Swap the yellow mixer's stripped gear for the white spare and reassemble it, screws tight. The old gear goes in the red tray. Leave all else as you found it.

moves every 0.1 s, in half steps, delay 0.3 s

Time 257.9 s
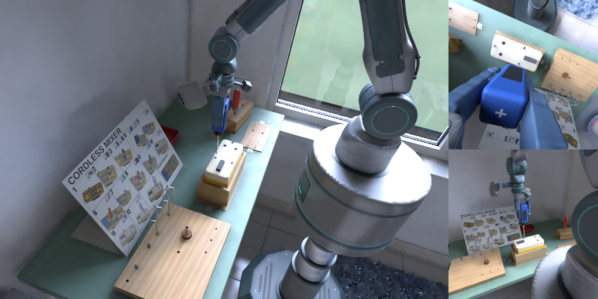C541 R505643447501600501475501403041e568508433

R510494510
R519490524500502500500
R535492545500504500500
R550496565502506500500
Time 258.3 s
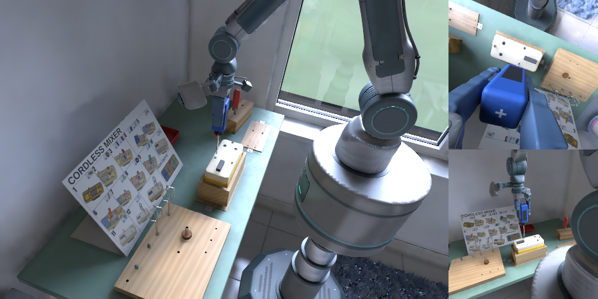C541 R506643448501600501475501403041e569508433

R554496573502508500500
R550496567502506500500
R537500551502504498500
R527506531502504498500
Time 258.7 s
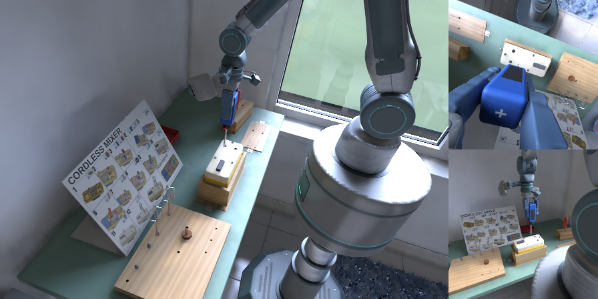C541 R515642461500600501470501405041e574506438

R512514514
R504518502
R502518498
R502514498
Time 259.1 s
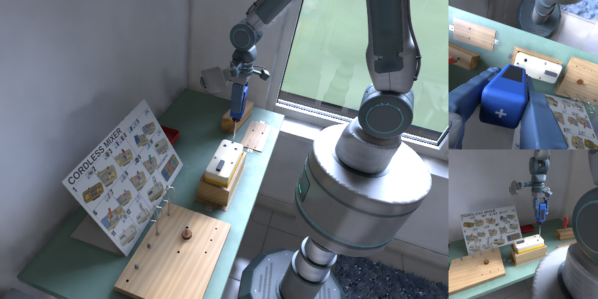C541 R521644469501600501468501405041e575507442

hold
R502516500
hold
R506516502
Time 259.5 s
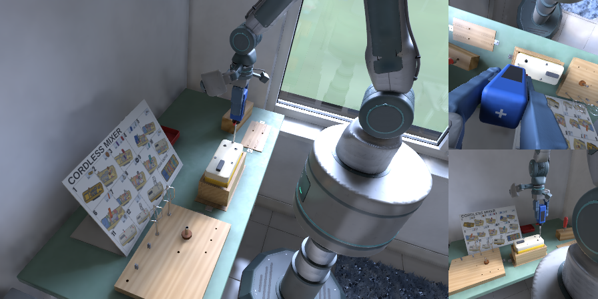C541 R520646469501600501468501405041e574507442

hold
hold
hold
hold
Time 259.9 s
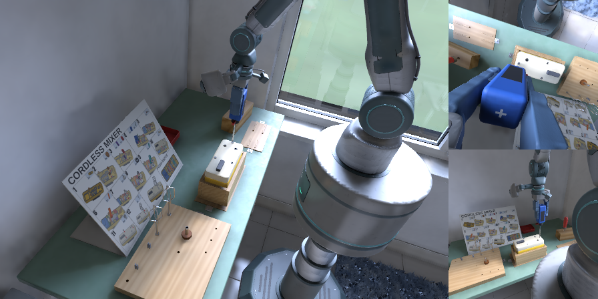C541 R520646469501600503468503405041e574507442

hold
R508512498
hold
hold
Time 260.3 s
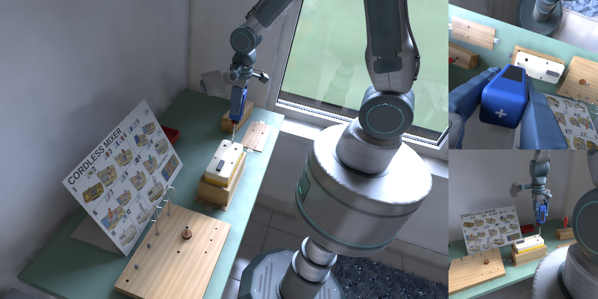C541 R520646470500600503468503405041e574507442

R506512502
hold
hold
hold
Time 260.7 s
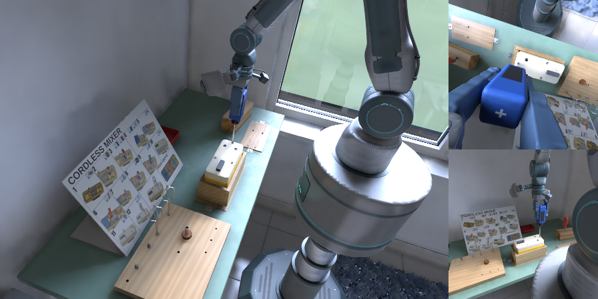C541 R520646470500600503468503405041e574507442

R506512500
R508512498
hold
hold
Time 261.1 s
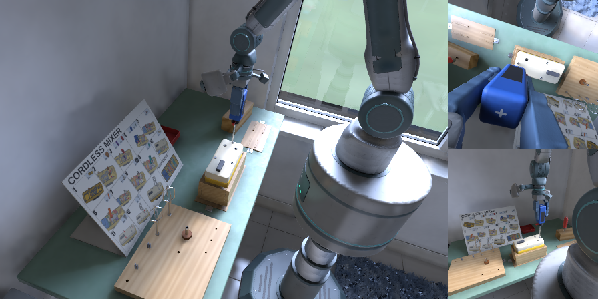C541 R520646470500600503468503405041e574507442

hold
R502512498
hold
hold
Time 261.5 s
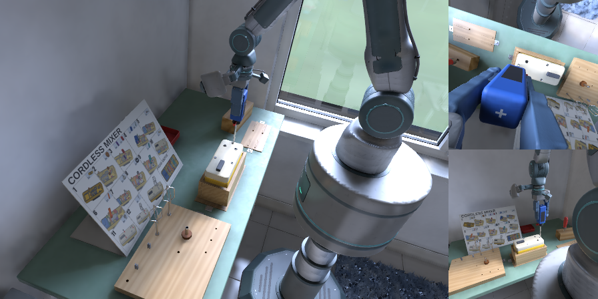C541 R521646469502600502468502405041e573508443

hold
hold
hold
hold
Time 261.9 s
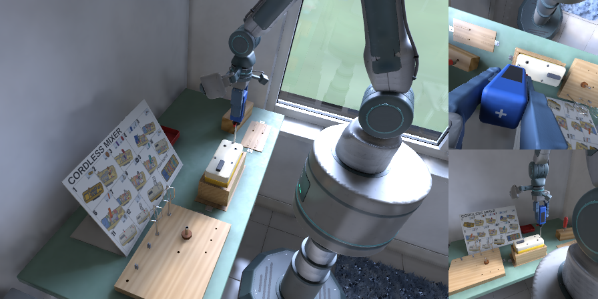C541 R521647469502600502468502405041e572508443

hold
R500506502
hold
hold
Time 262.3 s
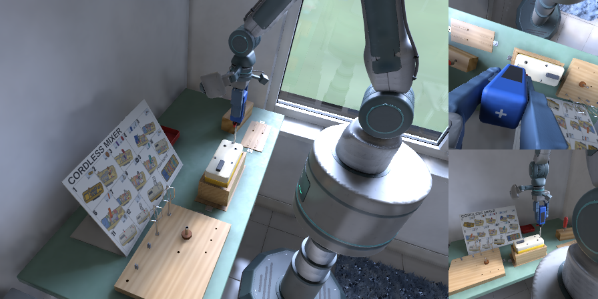C541 R521647469502600500468501405041e572508443

hold
hold
hold
hold
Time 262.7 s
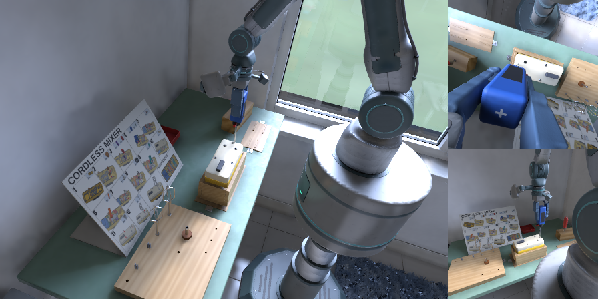C541 R521647469502600499468500405041e572508443

hold
R510508504
R510510500
hold
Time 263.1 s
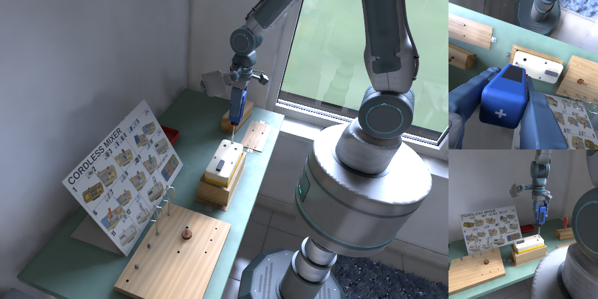C541 R520647469498600500468499405041e573508443

hold
hold
hold
hold
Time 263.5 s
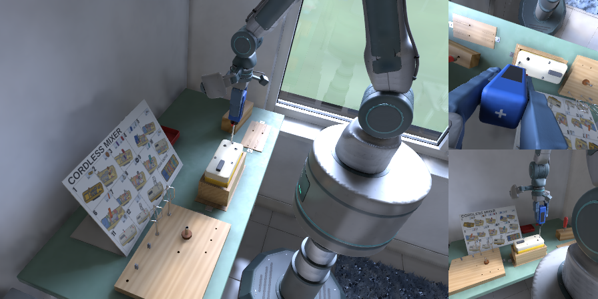C541 R520647470499600504468503405041e573507442

hold
hold
hold
hold
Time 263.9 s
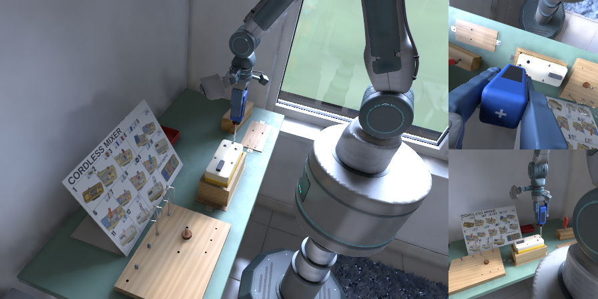C541 R521647470502600504468504405041e572508442

hold
hold
hold
R500512504
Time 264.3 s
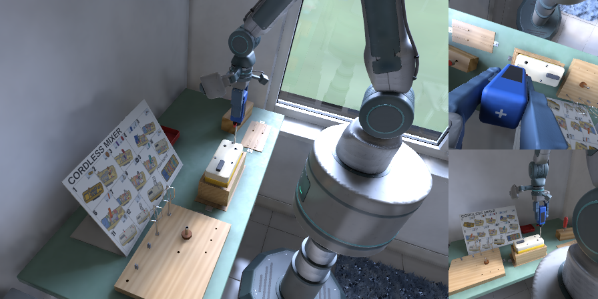C541 R521647469503600500468501405041e572508443

hold
R502514504
hold
hold
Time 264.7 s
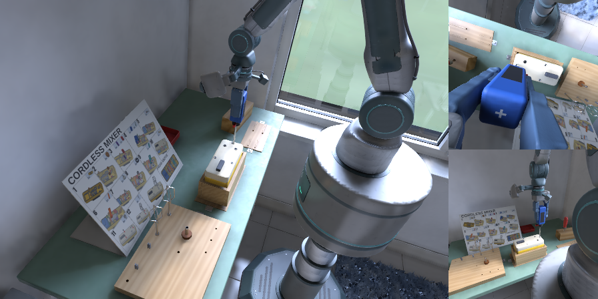C541 R520647469502600499468500405041e572508443

hold
hold
hold
hold
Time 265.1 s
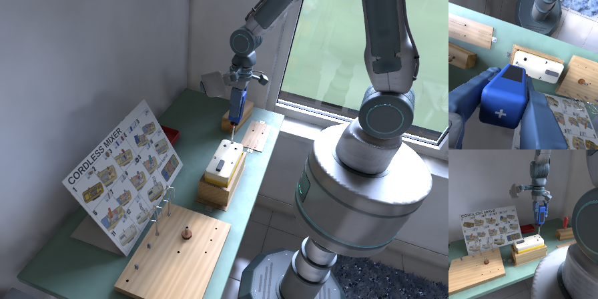C541 R519647469498600501468500405041e573508443

hold
hold
R508512494
hold
